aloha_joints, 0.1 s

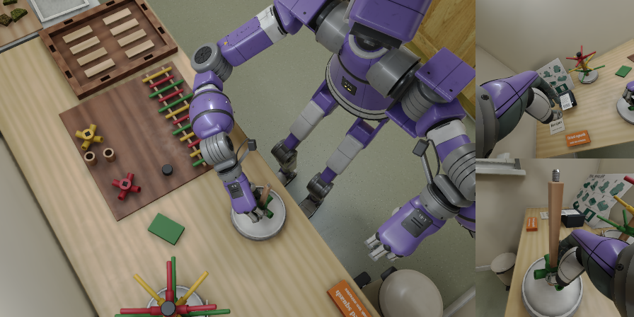R joints 76 26 -59 94 83 -62 9, 459 65 92, -39 34 -86, 61 79 3, 28, tips 15 23 124, 24 65 125, 6 66 125, -11 43 55. L joints 120 59 -40 101 79 -115 33, 451 318 449, 0 0 -100, -100 0 0, 14, tips 15 -32 124, 23 -61 125, 6 -61 125, -10 -40 66. Torso joints 457. Base. Camera 817 237 1266, -32 -25 -92, -72 69 6
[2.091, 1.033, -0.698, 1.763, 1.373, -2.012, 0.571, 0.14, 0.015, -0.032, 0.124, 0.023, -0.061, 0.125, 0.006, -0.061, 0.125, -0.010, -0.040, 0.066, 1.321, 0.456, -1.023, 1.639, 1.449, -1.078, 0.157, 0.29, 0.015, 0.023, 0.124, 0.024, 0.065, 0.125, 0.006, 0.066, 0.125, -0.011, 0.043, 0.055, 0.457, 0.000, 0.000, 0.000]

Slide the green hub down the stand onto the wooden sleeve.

[2.091, 1.033, -0.698, 1.763, 1.373, -2.012, 0.571, 0.14, 0.015, -0.032, 0.124, 0.023, -0.061, 0.125, 0.006, -0.061, 0.125, -0.010, -0.040, 0.066, 1.321, 0.457, -1.023, 1.639, 1.450, -1.079, 0.157, 0.32, 0.015, 0.022, 0.124, 0.024, 0.067, 0.125, 0.006, 0.068, 0.125, -0.011, 0.043, 0.055, 0.457, 0.000, 0.000, 0.000]
